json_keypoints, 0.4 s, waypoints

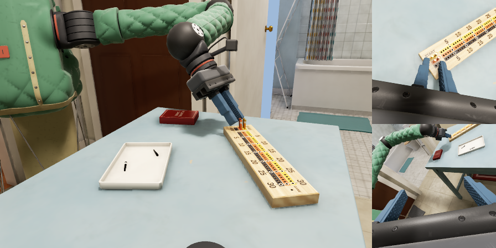R 647 -86 1058, -4 92 -39, 93 -11 -36, 110. L 788 526 841, 54 33 -77, 52 -86 -1, 19. Camera 1279 231 1038, -88 32 -35, 35 93 -3
{"right": {"points": [651.2, -196.4, 1104.3, 586.4, -78.5, 1081.6, 706.7, -93.1, 1034.5]}, "left": {"points": [722.8, 486.6, 933.2, 798.1, 509.9, 840.6, 778.2, 543.0, 840.8]}}

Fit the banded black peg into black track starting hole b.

{"right": {"points": [651.2, -196.5, 1104.1, 586.5, -78.5, 1081.4, 706.8, -93.1, 1034.5]}, "left": {"points": [715.6, 471.9, 954.6, 790.3, 497.5, 862.8, 773.0, 525.2, 862.2]}}
